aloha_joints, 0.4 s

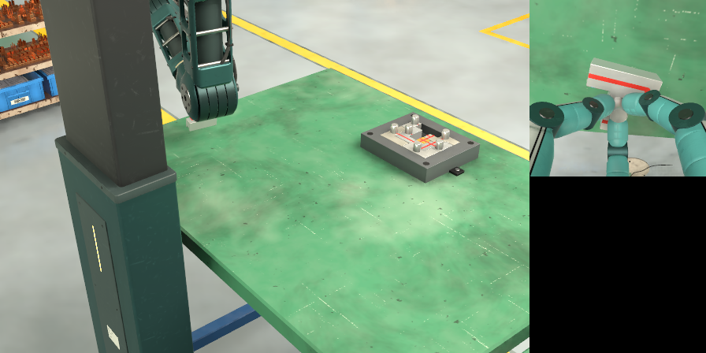R joints -77 -5 119 -41 -111 -92, 202 255 97, 0 13 -99, -91 41 5, 9, tips 0 -12 152, 11 7 152, -12 7 151. Torso joints 812. Base. Camera -535 -999 806, 50 69 -53, 80 -60 -2
[-1.348, -0.080, 2.080, -0.709, -1.940, -1.612, 0.06, 0.000, -0.012, 0.152, 0.011, 0.007, 0.152, -0.012, 0.007, 0.151, 0.812, 0.000, 0.000, 0.000]

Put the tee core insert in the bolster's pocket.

[-1.008, -0.078, 2.101, -0.630, -1.941, -1.322, 0.14, 0.000, 0.013, 0.136, -0.021, -0.011, 0.126, 0.018, -0.010, 0.128, 0.812, 0.000, 0.000, 0.000]
